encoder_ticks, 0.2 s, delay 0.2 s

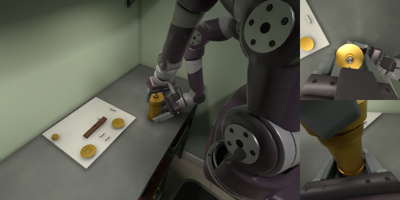R joints -3 65 38 96 -45 -81 166, 423 -12 20, 57 73 -37, 79 -62 -1, 66. L joints -30 17 41 100 3 1 -4, 419 -15 130, 30 -18 -94, -50 -87 0, 71. Torso joints 789. Base. Camera 111 437 575, 46 -61 -65, -78 -63 4
2009,2783,2482,3145,1538,1122,3935,66,1711,2244,2515,3187,2086,2059,2004,71,789,0,0,2048

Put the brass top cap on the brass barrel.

2009,2783,2481,3146,1537,1124,3939,56,1711,2245,2554,3155,2087,2050,2003,60,789,0,0,2048
